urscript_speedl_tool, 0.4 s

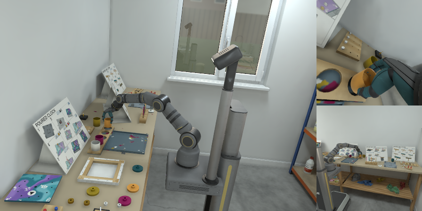R -285 735 1627, 0 100 0, -86 0 51, 45, tips 13 10 105, 18 67 105, 3 67 106. Base. Camera 1625, 3 34 94, 100 -9 0

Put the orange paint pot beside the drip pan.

speedl(in_tool([0.001, 0.000, 0.043, 0.00, 0.00, 0.00]), a=5)
rq_move(161)
set_thumb([0.002, -0.002, 0.000])
set_index([0.000, 0.000, 0.000])
set_middle([0.002, -0.001, -0.003])
set_base([0.000, 0.000, 0.000])
